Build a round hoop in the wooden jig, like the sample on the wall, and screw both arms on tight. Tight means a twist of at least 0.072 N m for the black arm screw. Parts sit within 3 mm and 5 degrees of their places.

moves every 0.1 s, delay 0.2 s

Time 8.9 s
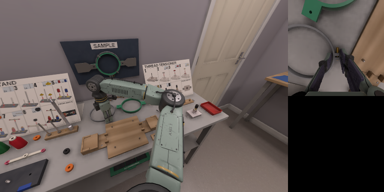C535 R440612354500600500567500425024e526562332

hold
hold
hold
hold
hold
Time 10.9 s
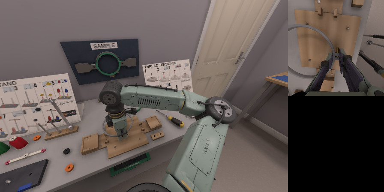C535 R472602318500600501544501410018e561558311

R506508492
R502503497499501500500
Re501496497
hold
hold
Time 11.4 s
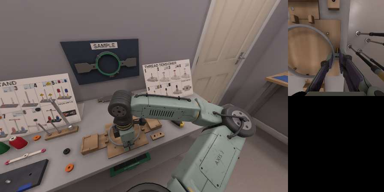C535 R479606309500600500537500407018e568561303

R500505501
R500509501500499500500
R500510500
R500509500500500500510
R500506500500500500508
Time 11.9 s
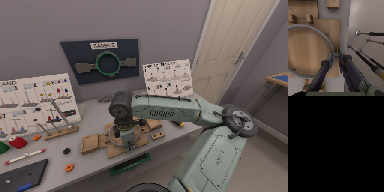C535 R479607310500600499538500407018e568560303

hold
hold
hold
hold
R500488500
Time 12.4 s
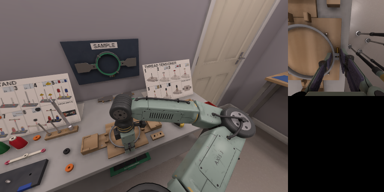C535 R479610310500600499538499407025e569562303

R500477502500500500494
R499473513500501500500
R499478527500502500500e496478498
R499489544500503500500e494477499
R499498555500504500500e491488506
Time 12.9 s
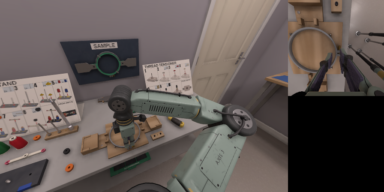C535 R479601313500600499537499407019e568559304

R498504561501504500500e487500515
R498505563501504500500e485503518
R498504562501504500500e483504519
R499504562501504500500e481504519
R499505556502504500500e481504518
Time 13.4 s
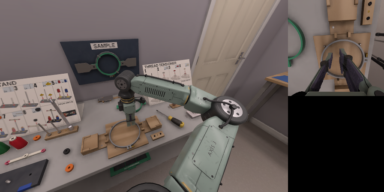C535 R478601342500600499531499405020e562554308

R499505550502503500500e481504517
R499508537502503500500e486506513
R499512525e490505509
R499509511501501500500
hold
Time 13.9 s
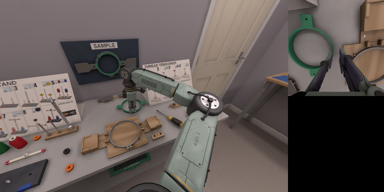C535 R478604367500600499525499403020e552556317

hold
R500500500
R500502500
R501509500
R502515500
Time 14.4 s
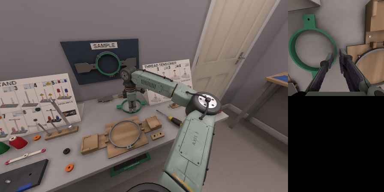C535 R477606369500600500524500403020e551557318

R501512500
R500506500
hold
R500500500500500500480
hold
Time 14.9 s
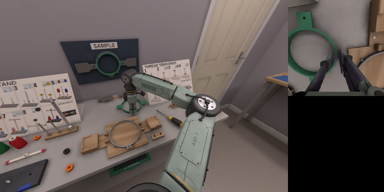C535 R478610369500600500524500403020e552559318

hold
hold
hold
hold
hold
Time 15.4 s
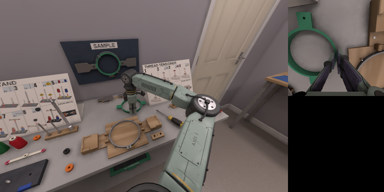C535 R478610369500600500524500403005e552559318

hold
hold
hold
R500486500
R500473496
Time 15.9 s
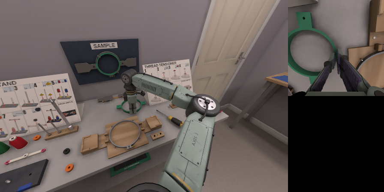C535 R478610369500600500524500403005e552559318

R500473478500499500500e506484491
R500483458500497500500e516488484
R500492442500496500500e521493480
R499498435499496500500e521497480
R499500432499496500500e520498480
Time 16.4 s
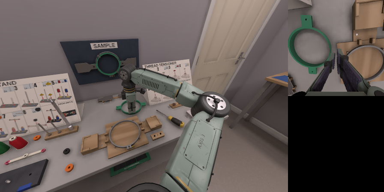C535 R478600354500600501528501404000e557554312

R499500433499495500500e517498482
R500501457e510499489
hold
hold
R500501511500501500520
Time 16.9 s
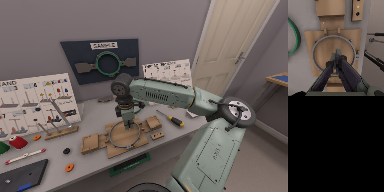C535 R478600329500600502533502406000e564552305

R500501522500502500500
R500501534500503500500
R499502543500503500500e488502513
R499502549500504500500e485501515
R499502553500504500500e482499516
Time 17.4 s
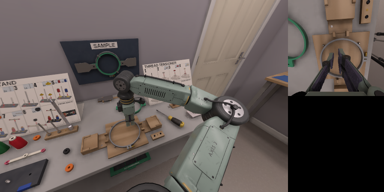C535 R478600342500600501530501404020e561554309

R500502551500504500500
R499503542500504500500
R499508526501503500500
R500513513501502500500
R500510505
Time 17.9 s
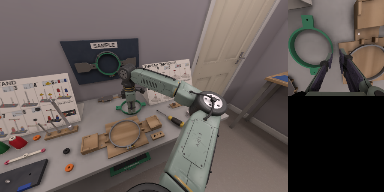C535 R477601364500600499523499403020e553554316

R500504501
hold
hold
R500505500
R500510500
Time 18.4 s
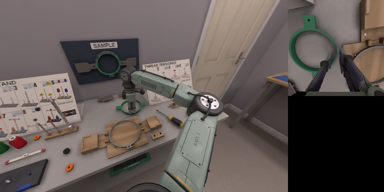C535 R477605366500600500522500402020e552557317

R500512500e503504499
R500510500e502502499
R500506500
hold
hold
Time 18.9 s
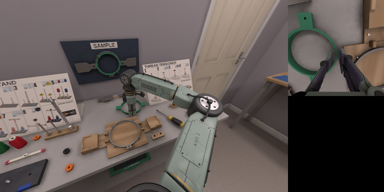C535 R477609366500600500522500402020e553558317

R500500500500500500480
hold
hold
hold
hold
hold
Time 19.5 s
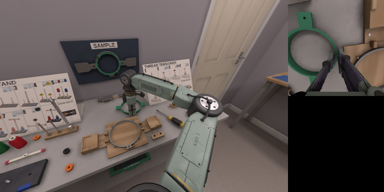C535 R477609366500600500522500402007e553558317

hold
hold
hold
hold
R500487499
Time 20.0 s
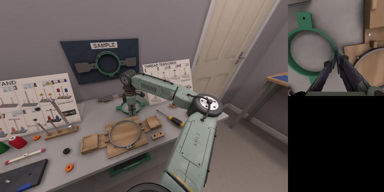C535 R477609366500600500522500402005e553558317

R500475496
R500473480501499500500e506485491
R501481462500497500500e513488486
R500489447500495500500e519493482
R500496439499495500500e520496481
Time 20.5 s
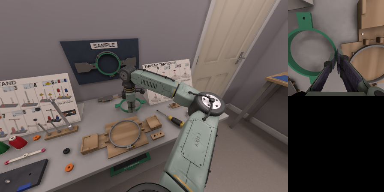C535 R477602362500600500523500403005e554555316

R500500435499495500500e518497481
R500501435499494500500e516497482
R500501438499494500500e513499485
R500502444499495500500e510499488
R500507458499496500500e508501492
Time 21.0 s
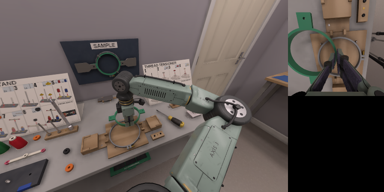C535 R477599332500600501531501405005e563552306

R500511473
R500509487
R500504496499499500500
hold
hold
